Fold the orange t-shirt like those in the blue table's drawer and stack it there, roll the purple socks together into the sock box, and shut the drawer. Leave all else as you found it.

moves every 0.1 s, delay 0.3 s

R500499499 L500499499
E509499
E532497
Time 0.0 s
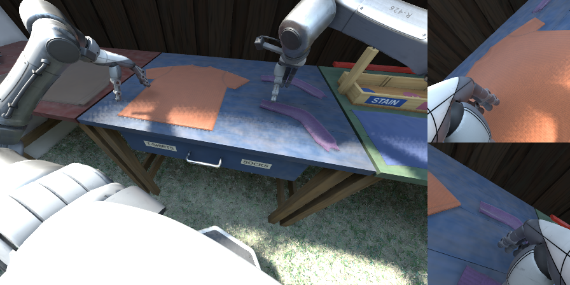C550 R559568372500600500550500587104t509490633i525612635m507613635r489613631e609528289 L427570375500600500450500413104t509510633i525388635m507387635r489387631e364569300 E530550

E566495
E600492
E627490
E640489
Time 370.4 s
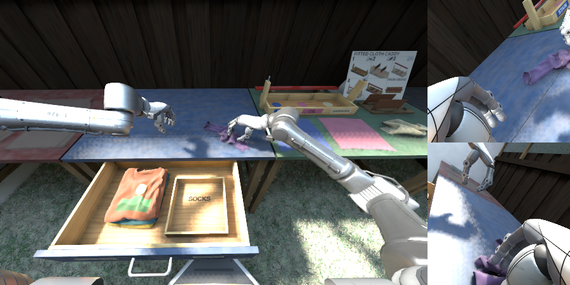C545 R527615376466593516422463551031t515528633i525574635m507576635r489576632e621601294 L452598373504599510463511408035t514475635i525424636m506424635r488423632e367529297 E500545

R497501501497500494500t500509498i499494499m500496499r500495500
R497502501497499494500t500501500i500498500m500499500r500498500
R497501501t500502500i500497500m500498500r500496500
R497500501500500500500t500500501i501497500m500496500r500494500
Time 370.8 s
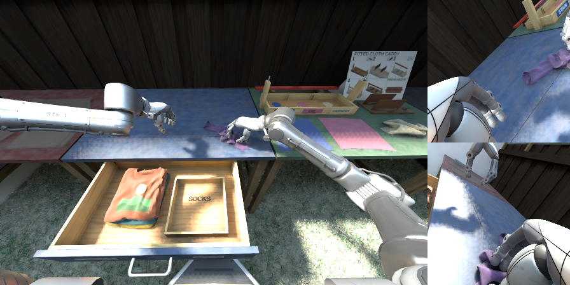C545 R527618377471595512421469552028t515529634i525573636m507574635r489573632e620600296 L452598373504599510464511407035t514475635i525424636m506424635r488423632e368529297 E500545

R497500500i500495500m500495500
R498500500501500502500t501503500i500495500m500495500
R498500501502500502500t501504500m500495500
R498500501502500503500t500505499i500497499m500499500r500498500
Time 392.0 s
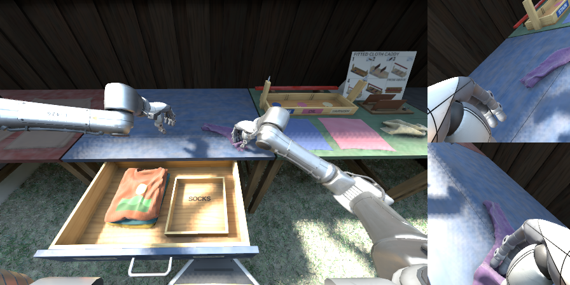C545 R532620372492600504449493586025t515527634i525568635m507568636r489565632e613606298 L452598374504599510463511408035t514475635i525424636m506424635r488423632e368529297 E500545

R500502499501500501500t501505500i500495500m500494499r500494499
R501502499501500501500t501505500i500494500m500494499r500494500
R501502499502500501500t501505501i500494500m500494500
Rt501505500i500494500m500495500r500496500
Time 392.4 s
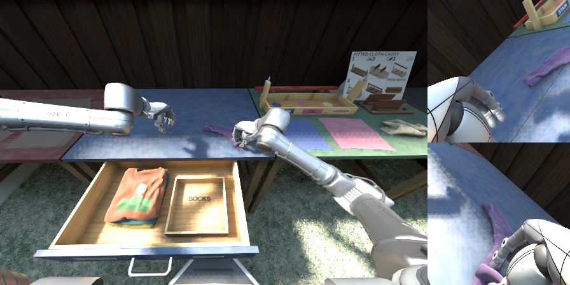C545 R532620372491599506450490586014t515532634i525562636m507561636r489558631e613607297 L452598374504599510463511408035t514475635i525424636m506424635r488423632e368529298 E500545

R500503499501500501500t501506500i500494499m500494500
R500503499501500501500t501508499i500494498m500494499
R501503498501500501500t501510498i499494498m499496498
R501503498501500501500t503523492i497489495m499492495
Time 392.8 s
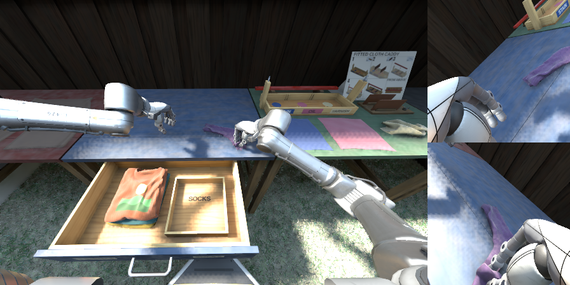C545 R532620372490599508450488586005t516535635i525556636m507556636r489552632e614607296 L452598374504599510463511408035t514475635i525424636m506424635r488423632e368529298 E500545

Rt504534486i495483492m499489493
Rt504535485i494482492m499487494
R500503500t504534485
Rt504534485i496481491
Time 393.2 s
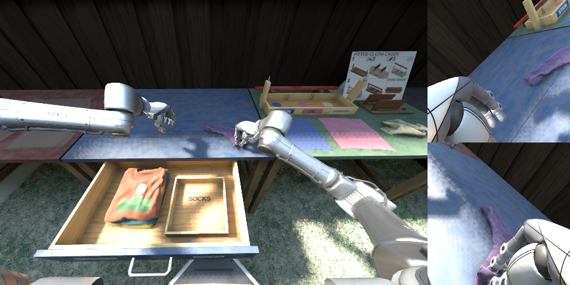C545 R532620371489599509450487586001t516537635i526553635m507556637r489551631e614608295 L452598374504599510463511408035t514475635i525424636m506424635r488423632e368529297 E500545

Rt504535484m499487493
Rt504535485m499487493
Rt504535485
Rt504535485
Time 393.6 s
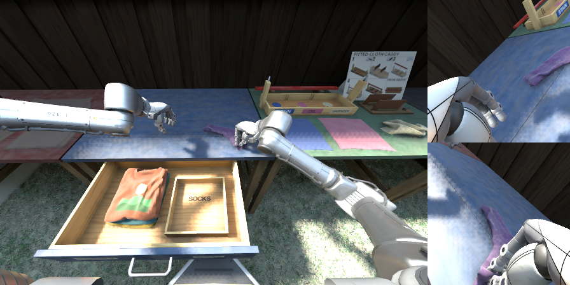C545 R532620371489599509450487585000t516538635i526552635m507555637r489551631e614608295 L452598374504599510463511408035t514475635i525424636m506424635r488423632e368529298 E500545

R500502499t504534485
R500500499t504534485
R500497499t504534485
R500494499t504534485
R501491499501500501500t504534485
R500487500502500501500t504534485
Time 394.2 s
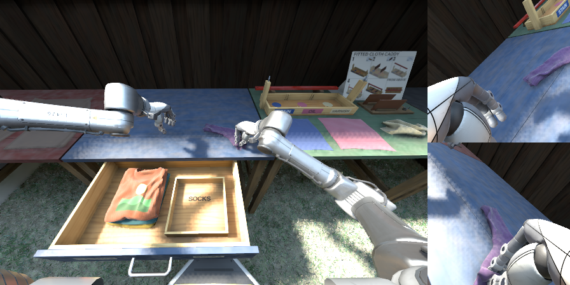C545 R532620371489599509450487586000t517539635i525553635m509555637r489551631e614608295 L452598374504599510463511408035t514475635i525424636m506424635r488423632e368529297 E500545

R500484500503500502500t504534485
R499482501504500503500t504534485
R500482501505501503500t504534485
R500478501505500503500t504534485
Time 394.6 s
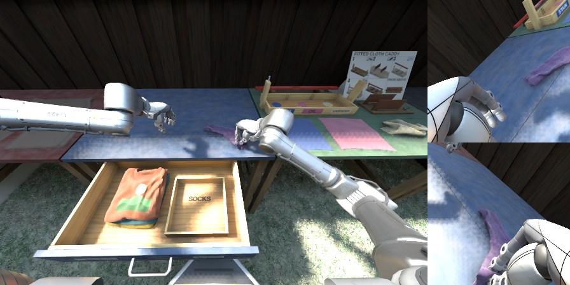C545 R532617371488599510450485585000t517539635i525553635m509555637r489551631e615607295 L452598373504599510463511408035t514475635i525424636m506424635r488423632e368529297 E500545

R501475501506499503500t504534485
R501473501506499504500t504534485
R501474502506499504500t504534485
R501483501t504534485
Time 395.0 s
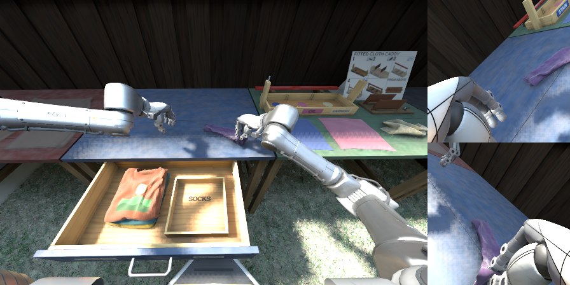C545 R531609372484597516451478584000t517539635i525553635m509555637r489551631e615606296 L452598373504599510463511407035t514475635i525424636m506424635r488423632e368529297 E500545

R500493500502500501500t504534485
Rt504534485
Rt504534485
Rt504534485
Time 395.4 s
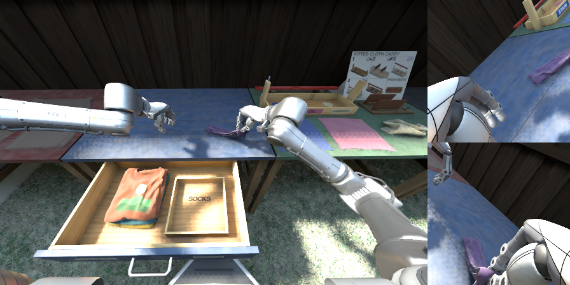C545 R531600374480595523451470582000t517539635i525553635m509555637r489551631e616604297 L452598373504599510463511407035t514475635i525424636m506424635r488423632e368529297 E500545

Rt504534485
Rt504534485
R501496499t504534485
R501485501501499500500t504534485
R502474503502498501500t504534485
R502470504502498501500t504534485
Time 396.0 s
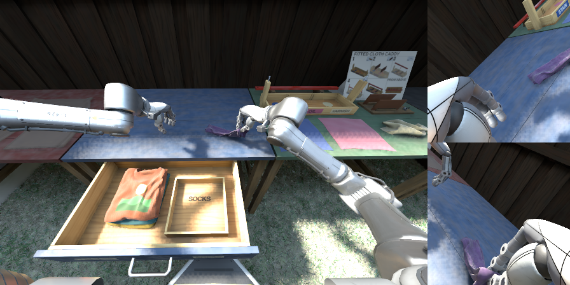C545 R531599374479595524452469582000t517539635i525553636m509556637r489551631e616604296 L452598373504599510463511408035t514475635i525424636m506424635r488423632e368529297 E500545

R502469503502497502500t504534485
R504466502502496502500t504534485
R506464501502496502500t504534485
R507463501502496501500t504534485
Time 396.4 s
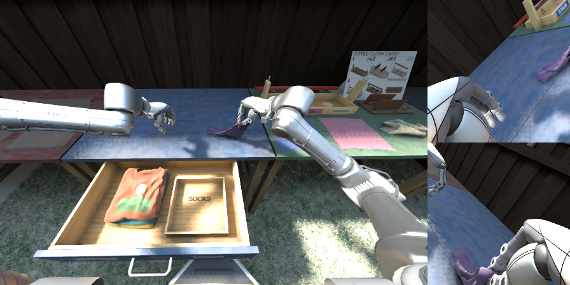C545 R532590375478594526450466580000t517539635i525553636m509556637r489551631e617600300 L452598373504599510463511407035t514475635i525424636m506424635r488423632e368529297 E500545

R508464501502495501500t504534485
R509466500501494501500t504534485
R511468500500494501500t504534485
R512469500500494500500t504534485
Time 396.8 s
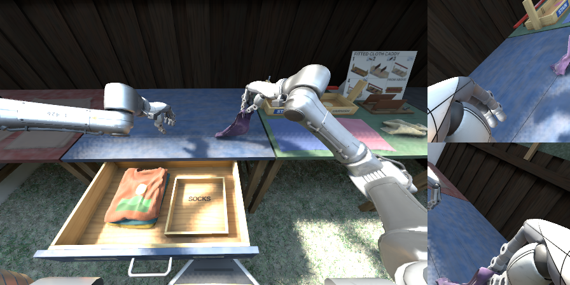C545 R534575376474593527446463576000t517539635i525554636m509556637r489551631e620591303 L452598373504599510463511408035t514475635i525424636m506424635r488423632e368529297 E500545

R511470499500494500500t504534485
R510475498500494500500t504534485
R510480498500494500500t504534485
R510482498500494500500t504534485
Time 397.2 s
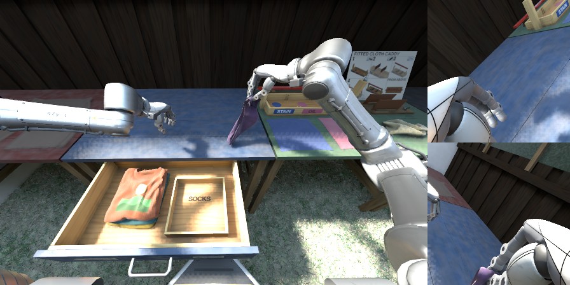C545 R538562377472593525440463571000t517539635i525554636m509555637r489551631e623581305 L452598373504599510463511408035t514475635i525424636m506424635r488423632e368529297 E500545

R510484498500495501500t504534485i494481491
R506491498500497501500t504534485
R502496499t504534485i494481491
Rt504534485
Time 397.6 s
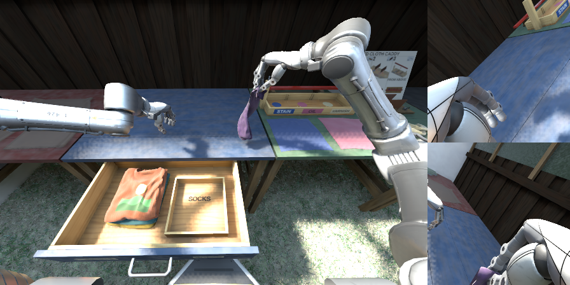C545 R542554376470593522434463565000t517539635i525554636m509555637r489551631e626574305 L452598373504599510463511407035t514475635i525424636m506424635r488423632e368529297 E500545

Rt504534485
Rt504534485
Rt504534485
Rt504534485
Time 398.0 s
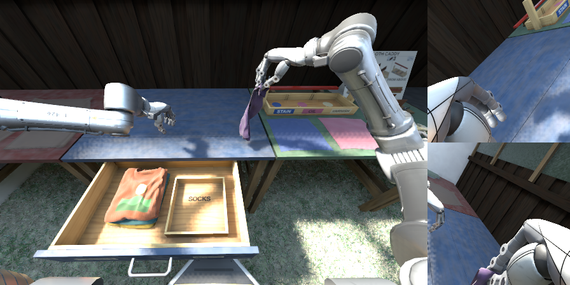C545 R543552376468592522433462564000t517539635i526553635m509556637r489551631e626573305 L452598373504599510463511407035t514475635i525424636m506424635r488423632e368529297 E500545

Rt504534485
Rt504534485
Rt504534485
Rt504534485
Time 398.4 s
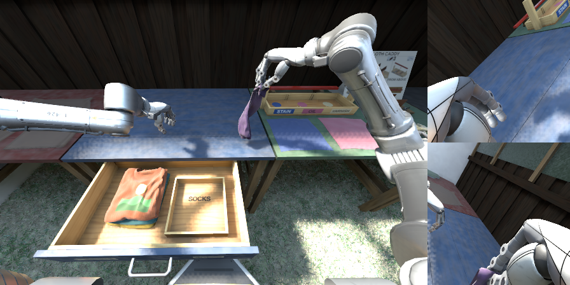C545 R543552376469592522433462564000t517539635i526553635m509556637r489551631e626573305 L452598373504599510463511407035t514475635i525424636m506424635r488423632e368529297 E500545

Rt504534485
Rt504534485
Rt504534485
Rt504534485
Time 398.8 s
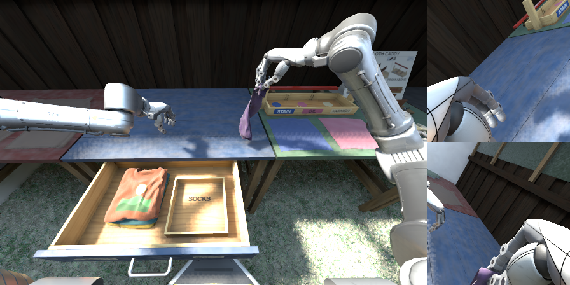C545 R543552376469592522433462564000t517539635i526553635m509556637r489551631e626573305 L452598373504599510463511407035t514475635i525424636m506424635r488423632e368529297 E500545

Rt504534485
Rt504534485
Rt504534485
Rt504534485
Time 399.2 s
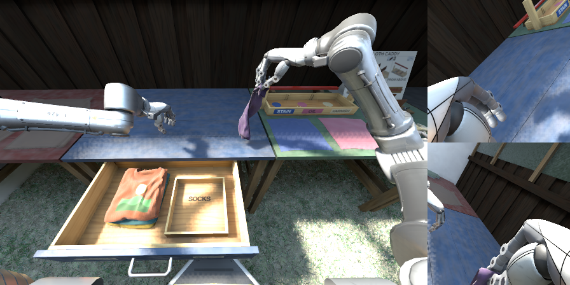C545 R543552376469592522433462564000t517540635i526553635m509556637r489551631e626573305 L452598373504599510463511407035t514475635i525424636m506424635r488423632e368529297 E500545

Rt504534485
Rt504534485
Rt504534485
Rt504534485
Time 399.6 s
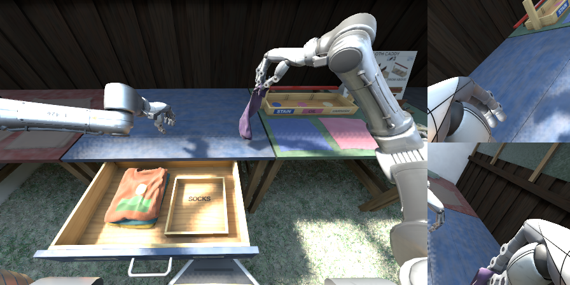C545 R543552376469592522433462564000t517540635i526553635m509556637r489551631e626573305 L452598373504599510463511407035t514475635i525424636m506424635r488423632e368529297 E500545

Rt504534485
Rt504534485
Rt504534485
Rt504534485
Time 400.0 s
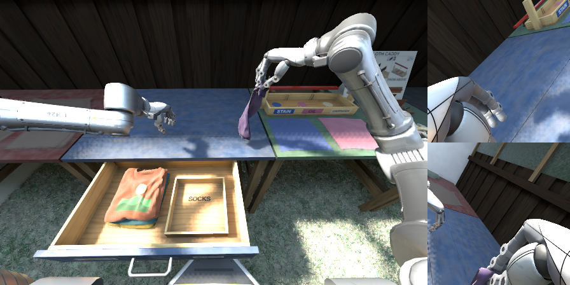C545 R543552376469592522433462564000t517540635i526553635m509556637r489551631e626573305 L452598373504599510463511407035t514475635i525424636m506424635r488423632e368529297 E500545

Rt504534485
Rt504534485
Rt504534485
Rt504534485
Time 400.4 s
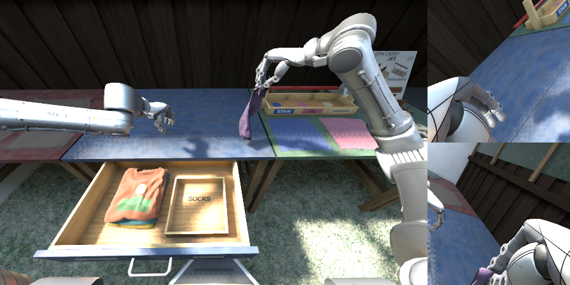C545 R543552376469592522433462564000t517540635i526553635m509556637r489551631e626573305 L452598373504599510463511407035t514475635i525424636m506424635r488423632e368529297 E500545

Rt504534485
Rt504534485
Rt504534485
Rt504534485
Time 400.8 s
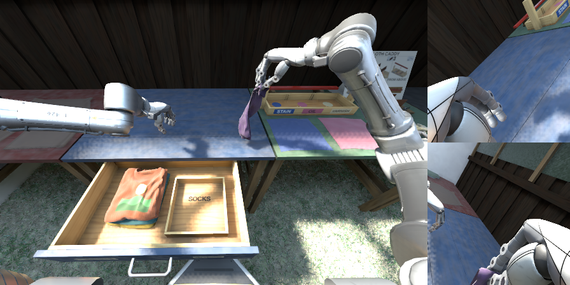C545 R543552376469592522433462564000t517540635i526553635m509556637r489551631e626573305 L452598373504599510463511407035t514475635i525424636m506424635r488423632e368529297 E500545

Rt504534485
Rt504534485
Rt504534485
Rt504534485
Rt504534485
R503500498500504499500t504534485
R506500497500508499500t504534485
R507500496500510500500t504534485
R507499497500510500500t504534485
R507500497500509500500t504534485
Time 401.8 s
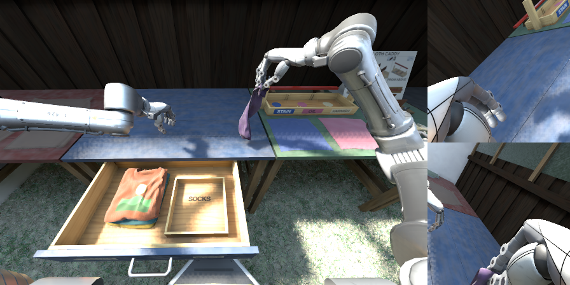C545 R543553376469593522434463565000t517540635i526553635m509556637r489551631e627572305 L452598373504599510463510407035t514475635i525424636m506424635r488423632e368529297 E500545

R506500497500509500500t504534485
R505500497500508500500t504534485
R503499498501507500500t504534485
R502500498501507500500t504534485
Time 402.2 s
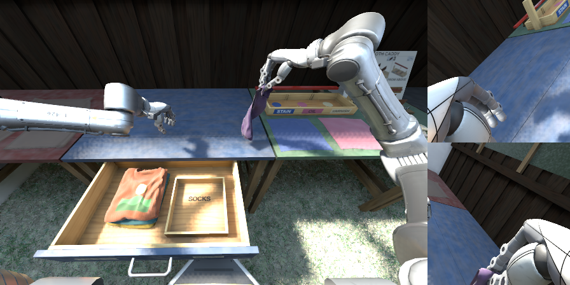C545 R546553375473593526443463573000t517540635i526553635m509556637r489551631e629573303 L452598373504599510463511408035t514475635i525424636m506424635r488423632e367529297 E500545

R502500498500507500500t504534485
R503500498500507500500t504534485
R503500498500507500500t504534485
R503501498500507500500t504534485
